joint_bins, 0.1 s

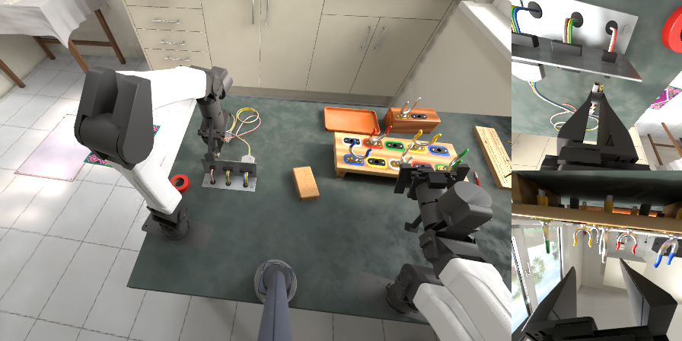R joints 6 -54 171 -20 95 -17, 348 -298 889, 99 1 -12, -5 95 -30, 75. L joints 5 -1 118 54 92 14, 318 275 822, 16 3 -99, -17 99 0, 16. Camera -92 21 1393, 53 16 -83, 29 -96 0

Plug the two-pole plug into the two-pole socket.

128 128 128 128 128 128 255 128 128 128 128 128 128 38
